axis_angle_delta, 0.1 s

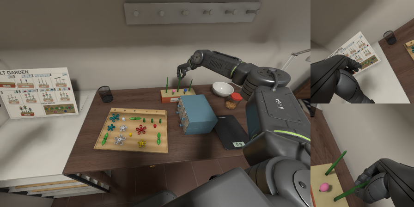R 667 -410 182, 5 0 -100, 97 25 5, 2, tips 13 30 104, 20 45 106, 6 44 105, -8 34 49, -17 33 46. L 459 336 353, 0 0 -100, -100 0 0, 81, tips 13 10 103, 18 -89 104, 3 -90 105, -11 -90 102, -24 -88 86. Base. Head -21 46. Camera 129 -29 594, 65 -25 -72, -35 -93 0

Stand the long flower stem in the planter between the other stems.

right position: 0.0 0.0 -1.6; rotation: -0.94 -0.24 0.25 0.1; gripper: 0.0; thumb: 0.0 0.9 -0.3; index: -0.1 -0.4 -0.2; middle: 0.0 -0.3 -0.1; ring: 0.0 0.0 0.0; little: 0.0 0.1 0.0
left position: 0.0 0.0 0.0
base: 0.0 0.0 0.0
